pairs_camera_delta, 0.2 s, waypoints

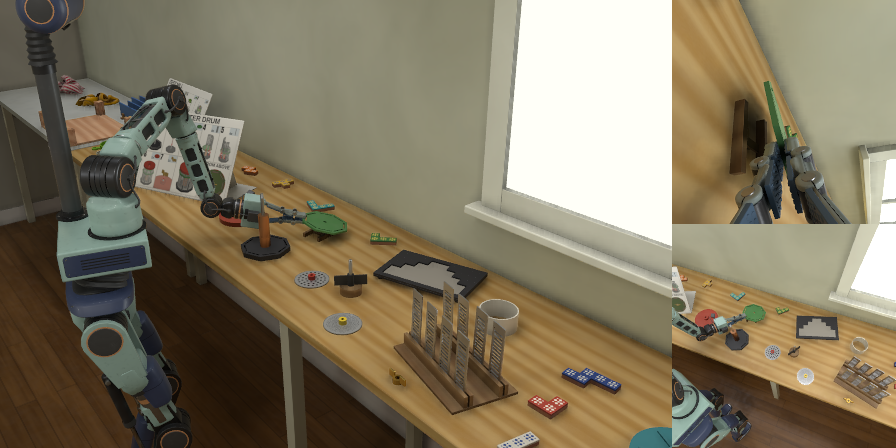R -117 -20 2208, 98 14 12, 17 -90 -40, 6. Base. Camera 1809, -2 -91 -42

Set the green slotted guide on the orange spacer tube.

position x=+0 y=-10 z=-5 rotation rx=+0.2 ry=+2.5 rz=-5.5 grip=-1
